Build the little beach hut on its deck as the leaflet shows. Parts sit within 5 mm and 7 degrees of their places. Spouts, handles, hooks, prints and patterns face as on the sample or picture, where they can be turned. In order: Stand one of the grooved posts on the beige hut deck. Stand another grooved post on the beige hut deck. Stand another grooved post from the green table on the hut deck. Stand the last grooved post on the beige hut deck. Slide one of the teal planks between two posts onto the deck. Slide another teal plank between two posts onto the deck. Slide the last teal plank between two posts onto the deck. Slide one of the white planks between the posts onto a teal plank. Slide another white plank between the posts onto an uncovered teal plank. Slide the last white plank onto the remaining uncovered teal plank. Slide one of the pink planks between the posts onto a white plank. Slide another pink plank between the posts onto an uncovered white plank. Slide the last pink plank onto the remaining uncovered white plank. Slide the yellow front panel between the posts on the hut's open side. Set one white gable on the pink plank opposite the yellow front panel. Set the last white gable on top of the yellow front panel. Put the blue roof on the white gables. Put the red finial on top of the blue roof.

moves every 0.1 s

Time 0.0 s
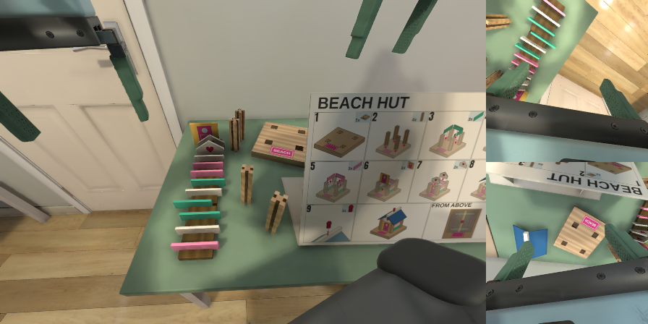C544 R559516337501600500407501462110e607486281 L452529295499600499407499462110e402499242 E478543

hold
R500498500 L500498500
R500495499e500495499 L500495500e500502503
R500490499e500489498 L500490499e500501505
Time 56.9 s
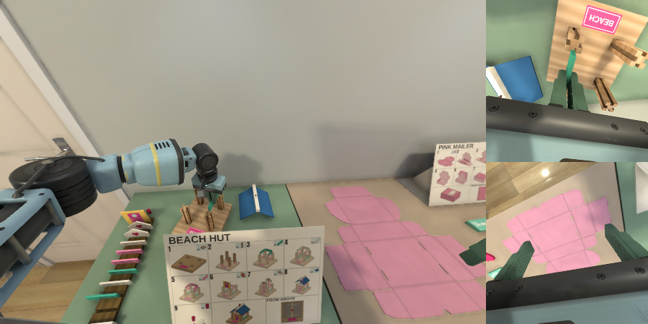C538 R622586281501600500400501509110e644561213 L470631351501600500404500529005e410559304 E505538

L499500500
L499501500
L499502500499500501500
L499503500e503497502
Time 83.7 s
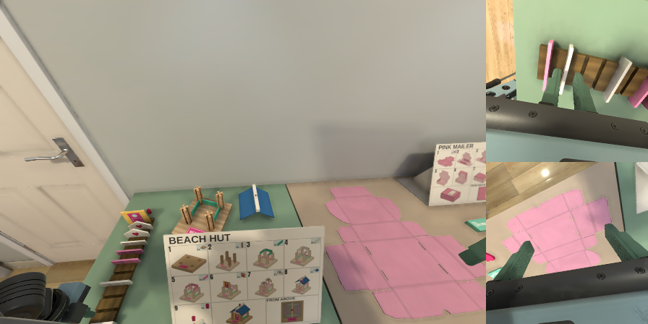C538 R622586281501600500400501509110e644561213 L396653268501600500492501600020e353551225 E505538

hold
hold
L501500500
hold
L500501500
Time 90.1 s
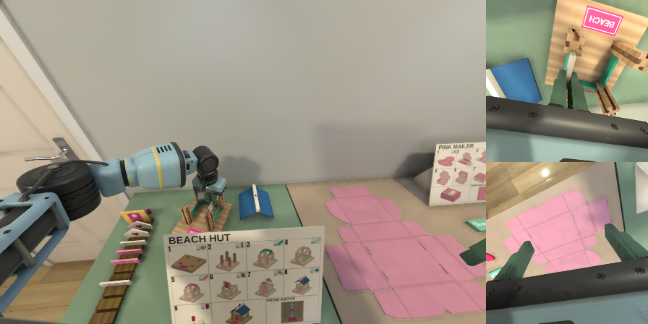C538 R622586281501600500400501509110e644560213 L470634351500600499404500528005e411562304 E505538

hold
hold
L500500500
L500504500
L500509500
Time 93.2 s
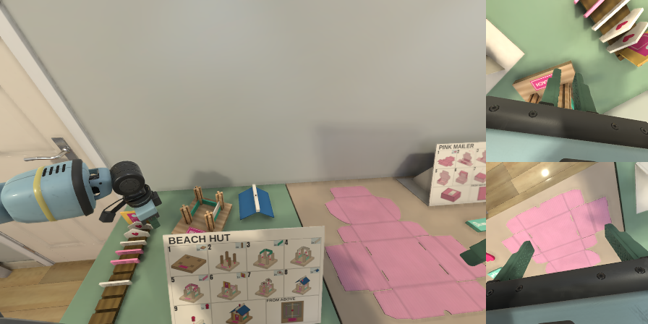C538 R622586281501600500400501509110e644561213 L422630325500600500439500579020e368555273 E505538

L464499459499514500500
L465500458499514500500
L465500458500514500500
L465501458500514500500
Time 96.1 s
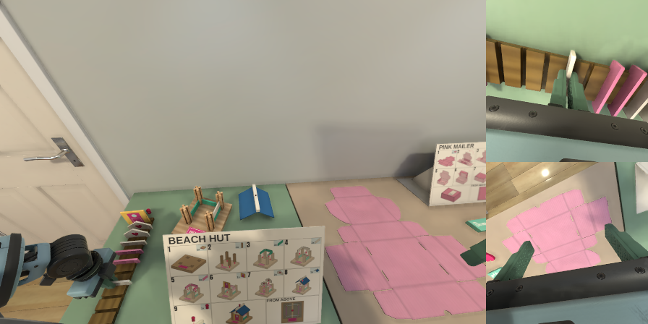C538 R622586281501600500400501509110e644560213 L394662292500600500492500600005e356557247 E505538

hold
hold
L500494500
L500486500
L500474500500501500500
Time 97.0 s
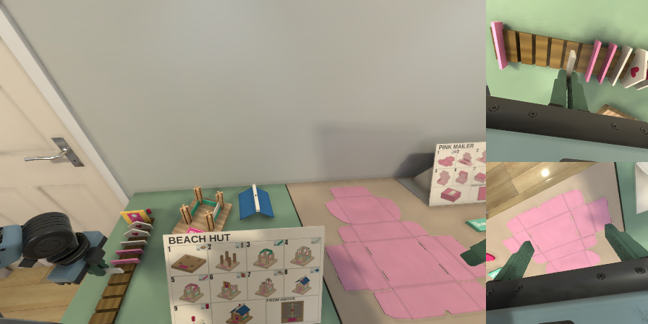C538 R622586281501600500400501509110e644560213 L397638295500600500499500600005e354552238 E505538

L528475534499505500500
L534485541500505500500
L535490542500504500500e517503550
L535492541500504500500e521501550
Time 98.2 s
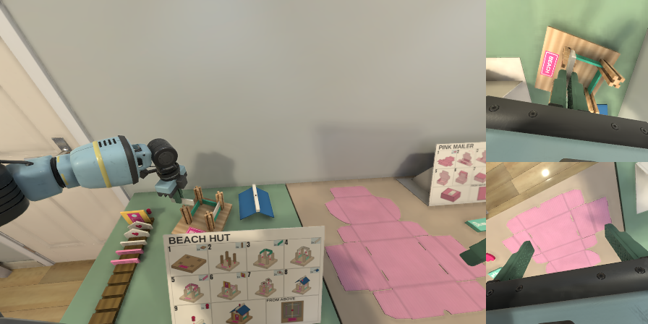C538 R622586281501600500400501509110e644560213 L442624350500600499520501598005e387554293 E505538

L535492541500504500500
L535492541501504500500
L533494540501505500500e552499521
L524508530501505500500e544504515
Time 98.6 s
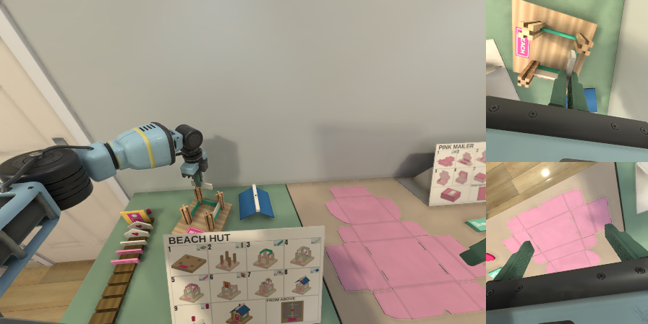C538 R622586281501600500400501509110e644560213 L457622367500600499527501596005e410555305 E505538

L514521518501504500500
L505524508
L500516503
L499508500
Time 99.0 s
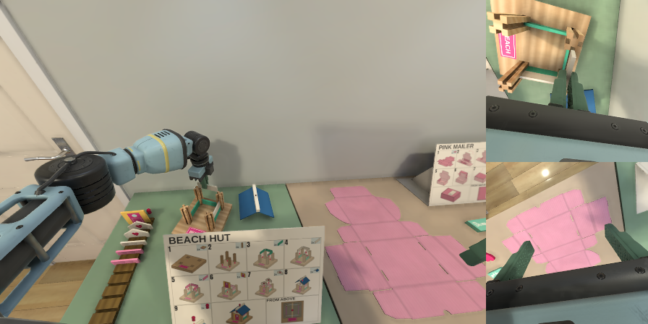C538 R622586281501600500400501509110e645560213 L460630370500600500529500596005e419559307 E505538

hold
hold
L499501500
hold
L499501501500501501500
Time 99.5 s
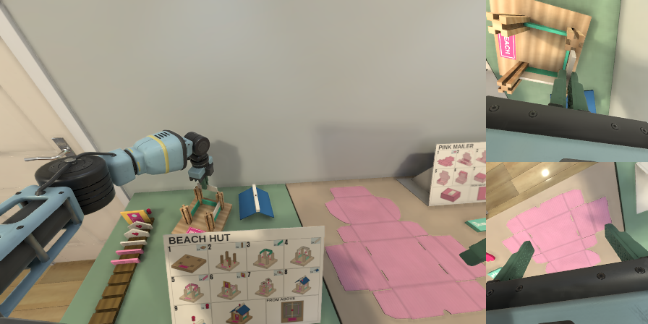C538 R622586281501600500400501509110e644560213 L459631370500600500529500596005e418560307 E505538

L499502501
L500503500
L500505500
L500505500
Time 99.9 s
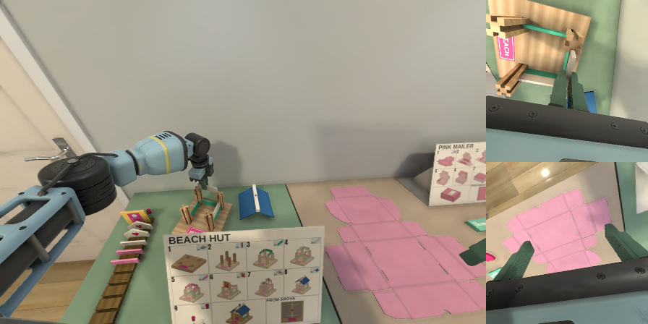C538 R622586281501600500400501509110e644560213 L459632370499600500530501595005e419560307 E505538

L500505500
L500505500
L500504500
hold
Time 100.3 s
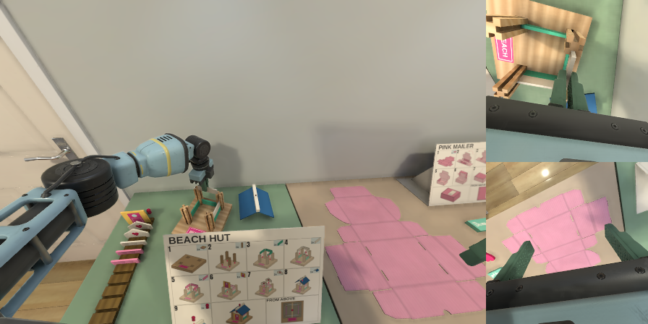C538 R622586281501600500400501509110e644560213 L459634370499600500530501595005e420562307 E505538

hold
L500501500
L500504500
L500509500
L501517500
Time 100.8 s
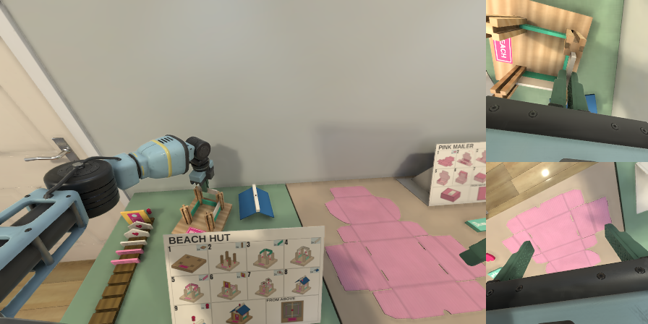C538 R622586281501600500400501509110e644560213 L459636370499600500530501595005e420563307 E505538

L501524500
L500527500500499499500
L500526500
L500519500
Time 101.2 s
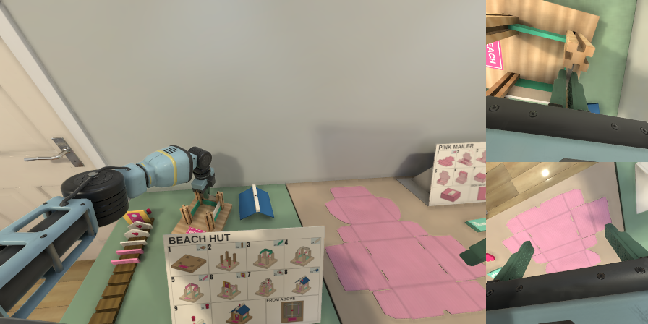C538 R622586281501600500400501509110e644560213 L459647370500600499529501596005e424569306 E505538

L501512500500500500515
hold
L500501500
hold
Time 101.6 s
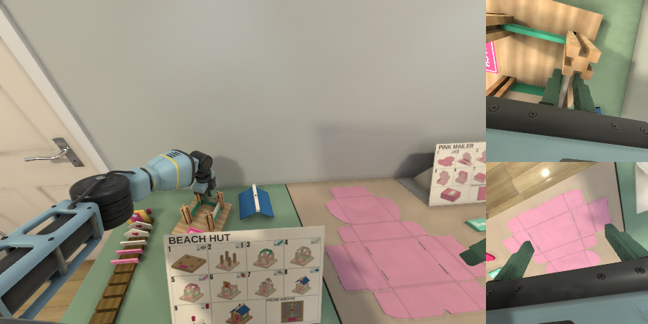C538 R622586281501600500400501509110e644560213 L460650370500600499529501596020e425571306 E505538

hold
hold
L500495500
L500487500
L500476500500499500500e491483503
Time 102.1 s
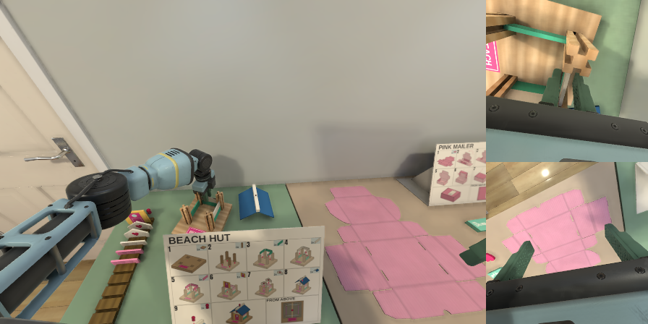C538 R622586281501600500400501509110e644560213 L459648370500600499529500596020e424570306 E505538

L500467499500497500500
L497457498500496500500
L492455495500495500500
L478469486500494500500
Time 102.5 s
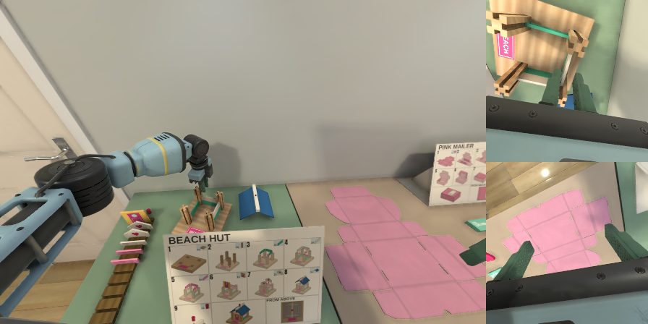C538 R622586281501600500400501509110e644560213 L458630369500600500524500597020e416560306 E505538

L465487477499494500500e453488486
L458502473499494500500e452494481
L458509472500495500500e454499478
L458512472500495500500e457501475
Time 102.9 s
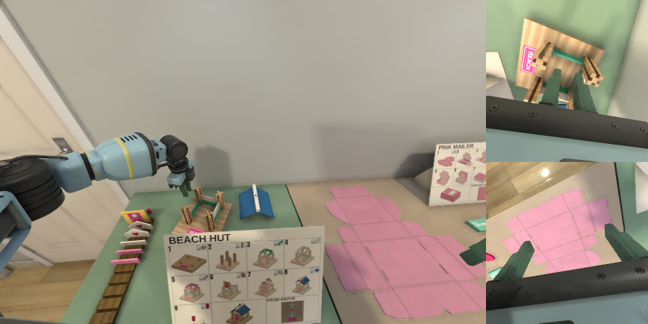C538 R622586281501600500400501509110e645561213 L441629358500600500515500599020e396556298 E505538

L458514471499495500500e460503473
L458512472499495499500e464501472
L457513472499495500500
L457512472500495500500
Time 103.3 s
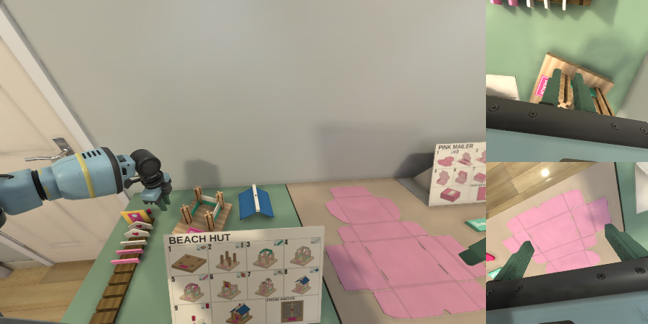C538 R622586281501600500400501509110e644561213 L422634346500600500507500600020e379557286 E505538

L458513472500496500500
L458512472500496500500
L458512472500495500500
L458512472500495500500
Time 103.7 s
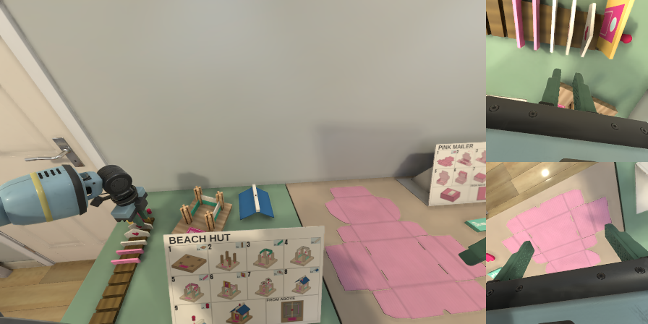C538 R622586281501600500400501509110e644561213 L404640333500600500500500600020e367558271 E505538

L460515474499495500500
L472522482499495500500
L486528491500496500500
L495524497
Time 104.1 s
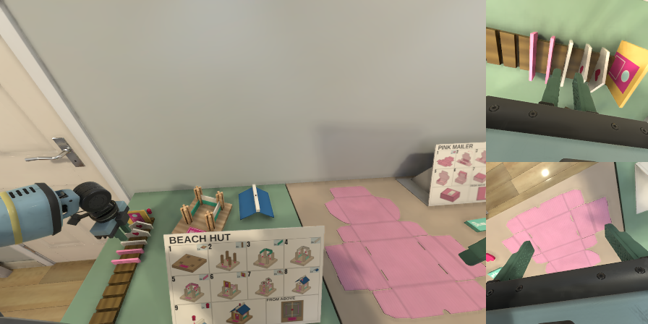C538 R622586281501600500400501509110e645561213 L391649325501600500493501600020e362559263 E505538

L499516499e503503506
L500507500
L500502501
hold
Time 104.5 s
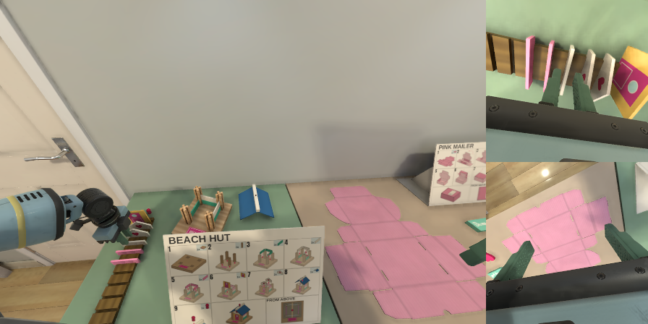C538 R622586281501600500400501509110e644560213 L391653325500600500493500600020e363560264 E505538

L500500500
hold
L500504500500499500500
L500509500
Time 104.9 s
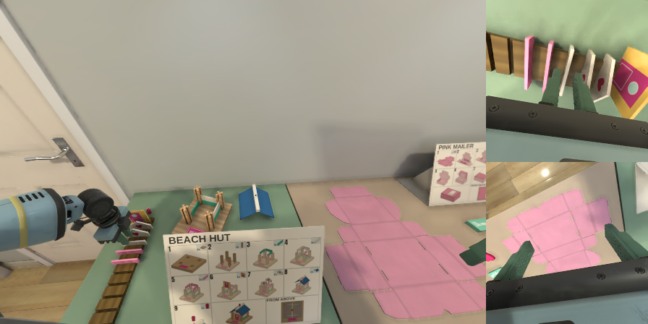C538 R622586281501600500400501509110e644560213 L391655325501600500492500600020e363560264 E505538

L500515500
L500518500
L501516500
L500511500
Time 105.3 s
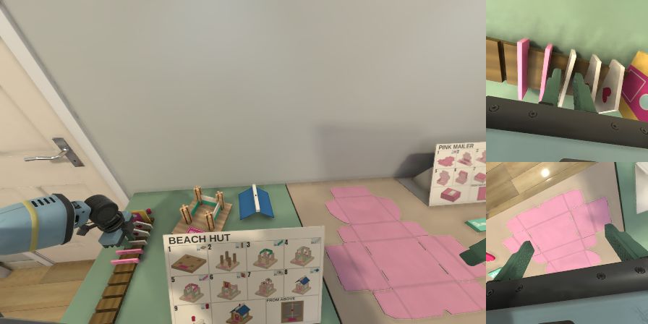C538 R622586281501600500400501509110e644560213 L391661325501600500492500600020e364563266 E505538

L500505500
hold
hold
L500500500499500500480
hold
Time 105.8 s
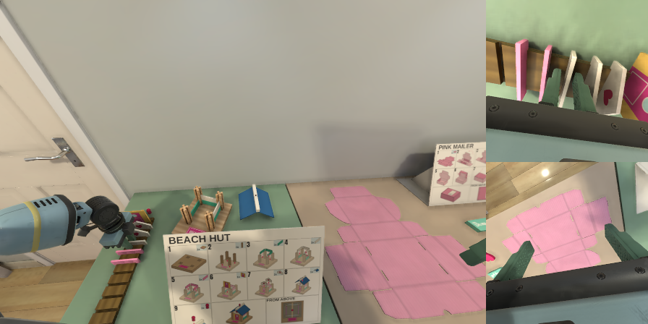C538 R622586281501600500400501509110e644560213 L391662325501600499492501600018e365564267 E505538

hold
hold
hold
hold
L500494500
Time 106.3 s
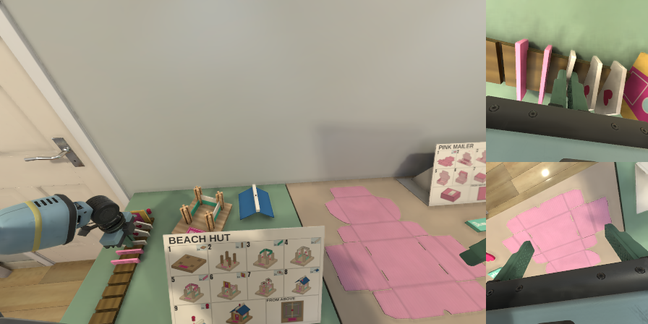C538 R622586281501600500400501509110e644560213 L391662325501600499492501600005e365564267 E505538

L500487500500499500500
L500477500500494500500
L501468501500489500500
L506464504500485500500
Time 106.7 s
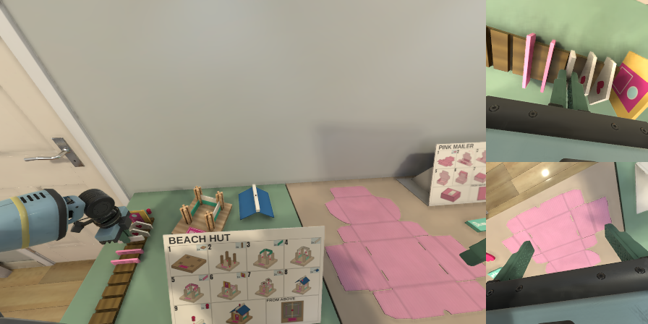C538 R622586281501600500400501509110e644560213 L391652325500600499483501599005e363560264 E505538

L513465508500483500500
L523471515500482500500e506492513
L532479520500482500500e512495523
L537482523500482500500e516498527
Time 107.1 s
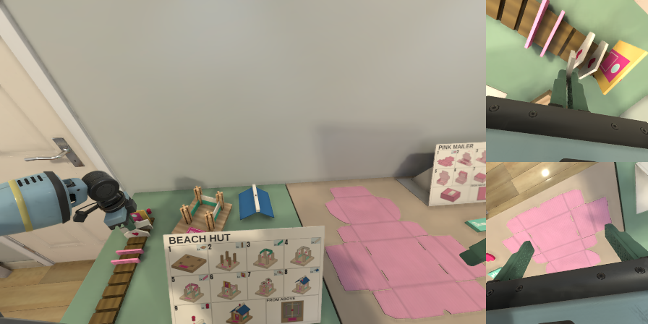C538 R622586281501600500400501509110e645560213 L401640331500600500457500590005e365557268 E505538

L538483524500482499500e519499528
L539483525500481499500
L539484524500481500500
L538484524500482500500
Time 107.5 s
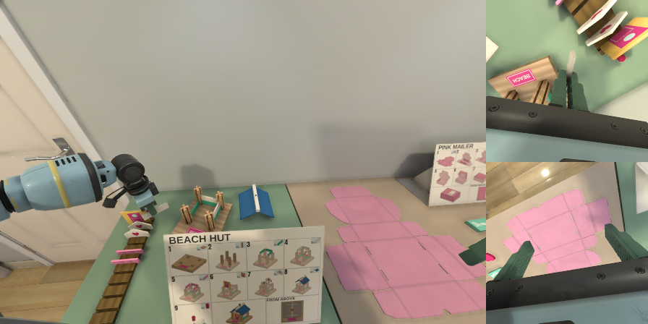C538 R622586281501600500400501509110e645560213 L418632342501600500434501575005e374557281 E505538

L537484524500482500500
L538483524501482500500
L538484524501482500500e530494525
L537485524500481499500e532494524
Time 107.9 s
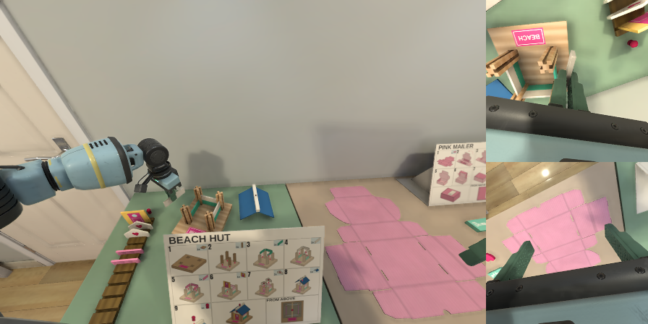C538 R622586281501600500400501509110e645560213 L434625352500600501416500554005e387555293 E505538

L533490521500482499500e531497521
L522506513500484500500
L510520506501486500500
L502522502501491500500
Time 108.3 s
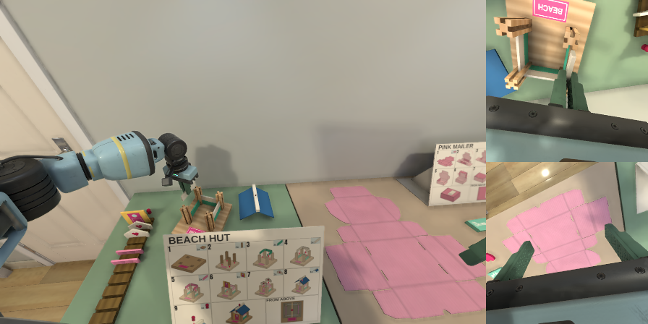C538 R622586281501600500400501509110e644560213 L444627359500600501405500531005e397557299 E505538

L499514501500496500500
L500507500
hold
hold
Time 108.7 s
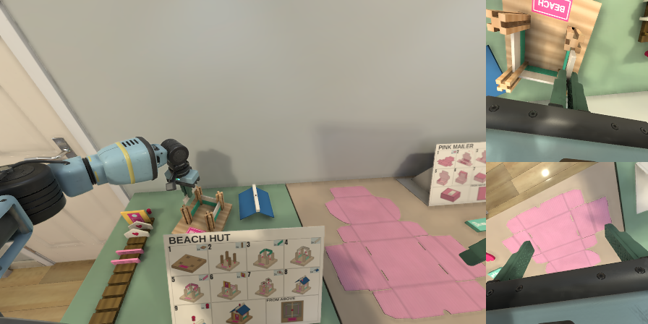C538 R622586281501600500400501509110e644560213 L444631359500600501404500528005e397559299 E505538

hold
hold
L500501500
L500502500499500500500
L500503500
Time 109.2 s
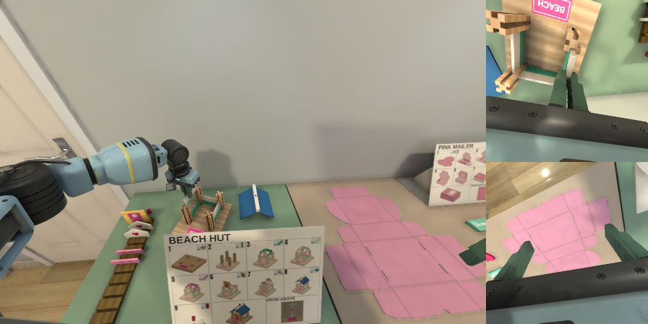C538 R622586281501600500400501509110e644560213 L444632359501600500404501528005e398559299 E505538

L500504500
L500505500
L500505500
L500505500
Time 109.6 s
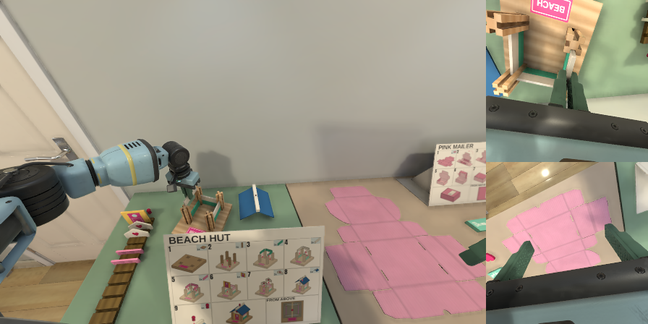C538 R622586281501600500400501509110e644560213 L444634359501600500404501528005e398560299 E505538

L500504500
hold
hold
L500501500
L500504500
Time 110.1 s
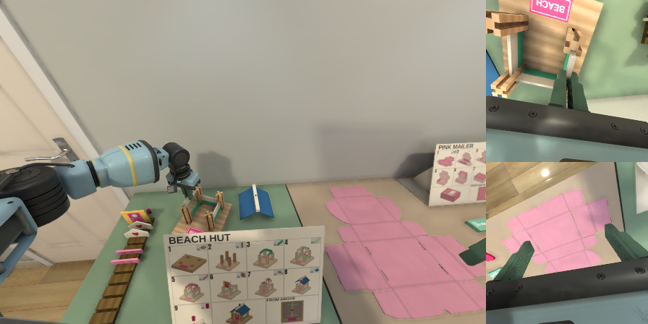C538 R622586281501600500400501509110e644561213 L444635359500600500404501528005e398561299 E505538

L500509500
L500517500
L500524500500501500500
L500527500
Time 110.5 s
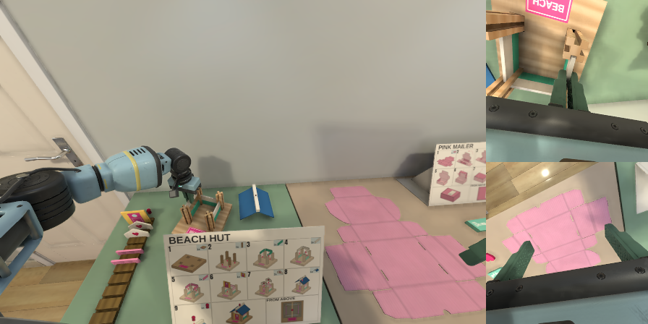C538 R622586281501600500400501509110e644561213 L444642359501600499404501528005e400564299 E505538

L500526500e507510501
L500519499e505506501
L501511500500500500515
L500506500
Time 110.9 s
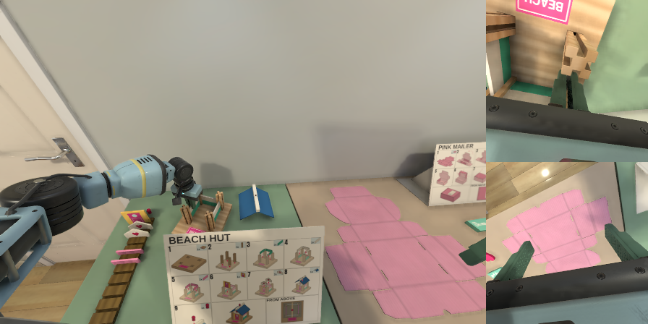C538 R622586281501600500400501509110e644560213 L445650359501600499404501529008e402568300 E505538

hold
hold
hold
hold
L500494500
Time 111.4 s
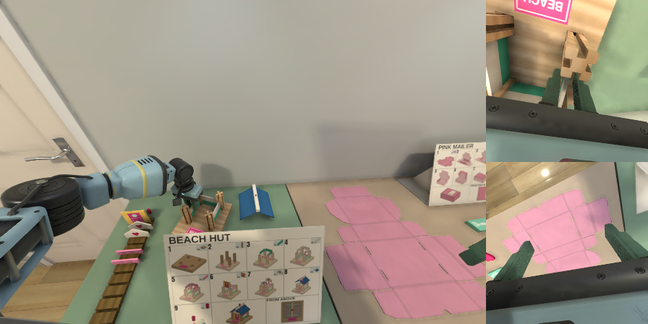C538 R622586281501600500400501509110e644561213 L444651359501600499404501529020e402568300 E505538

L500487500500501500500
L501476500501504500500
L501465499500507500500
L498456497500511500500
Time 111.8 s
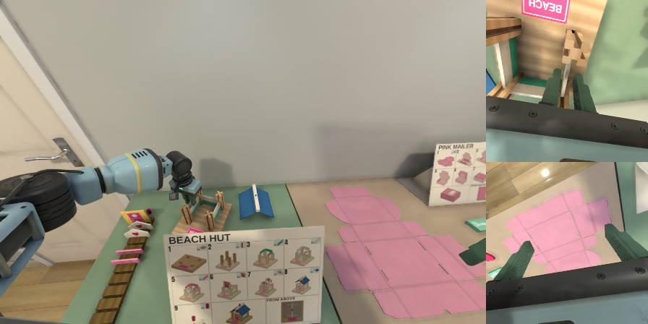C538 R622586281501600500400501509110e644560213 L445640358500600500406500534020e399563299 E505538

L493456492500514500500e482476495
L484471480500515500500e472481487
L475490468500516500500e464491478
L470504462500515500500
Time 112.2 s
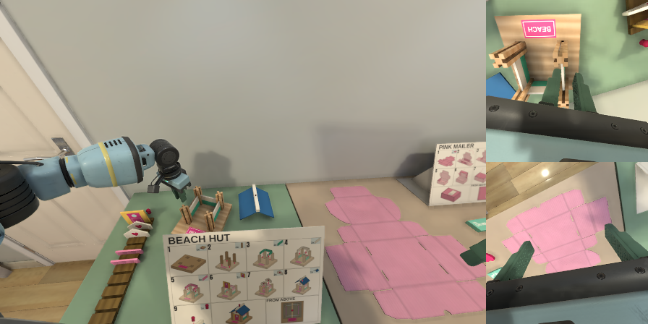C538 R622586281501600500400501509110e644560213 L438627350500600500416500554020e387556293 E505538

L468511460500514500500
L469515458499513500500
L471514458499513500500
L473513457500513500500
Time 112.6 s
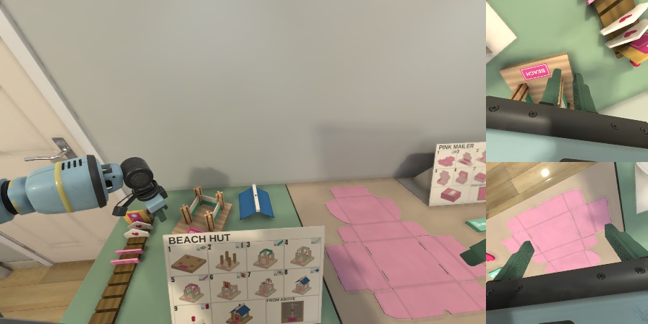C538 R622586281501600500400501509110e644561213 L424633332501600500429500571020e372557278 E505538

L475513455500513500500e474497464
L477512454500513500500
L478511454499513500500
L480511452499513500500
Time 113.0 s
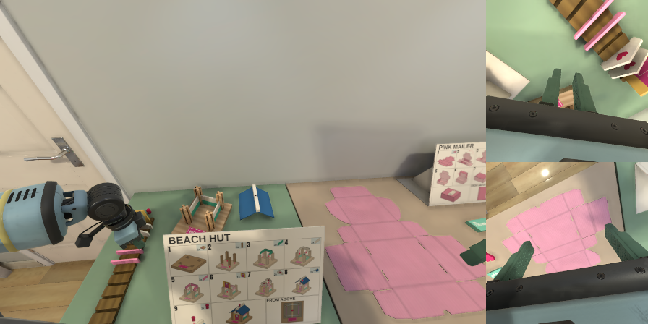C538 R622586281501600500400501509110e644561213 L414638311501600500445500583020e361556261 E505538

L483510452500513500500
L483510450500513501500
L484509450500513500500
L484509451500513500500
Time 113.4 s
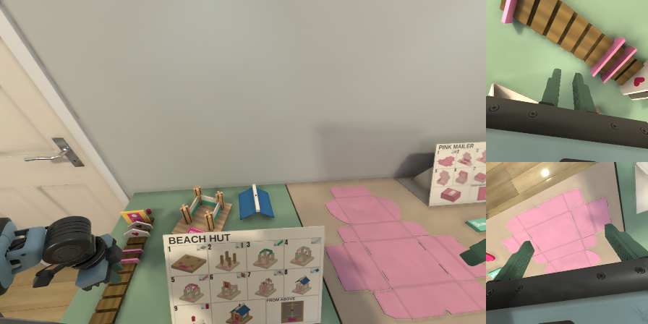C538 R622586281501600500400501509110e644561213 L407642290501600500463500593020e355554242 E505538

L484510451500513500500
L484510451499513500500
L484510452499513500500e499488459
L487512460500511500500e501492466
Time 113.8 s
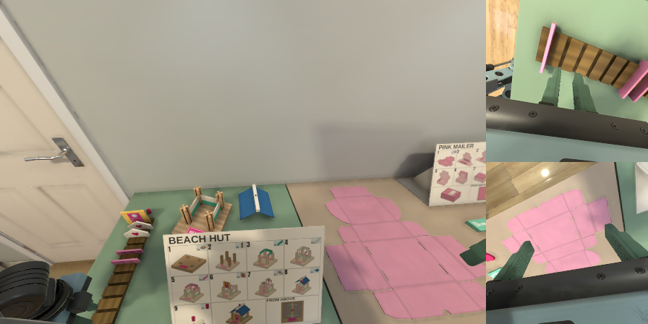C538 R622586281501600500400501509110e644561213 L399647268501600500482501598020e353549224 E505538

L490514469500509500500e501493479
L494514483500507500500
L498512495
L500508500
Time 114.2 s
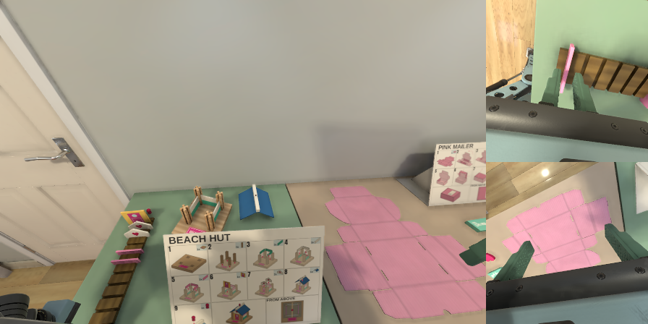C538 R622586281501600500400501509110e644561213 L397653260501600500492500600020e353548220 E505538

hold
hold
hold
L500503500
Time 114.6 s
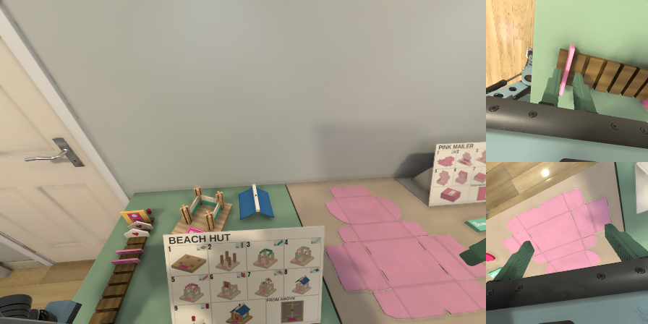C538 R622586281501600500400501509110e644560213 L397653260501600500492500600020e353548220 E505538

L500508500499501501500
L500515500
L500519501
L500515501
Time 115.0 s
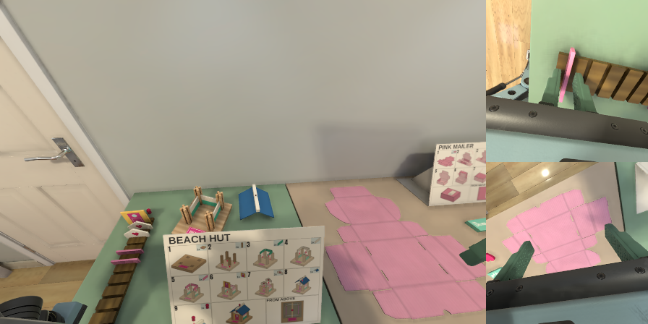C538 R622586281501600500400501509110e644560213 L397659260500600499493501600020e353550226 E505538

L500510500
L500505499
hold
hold
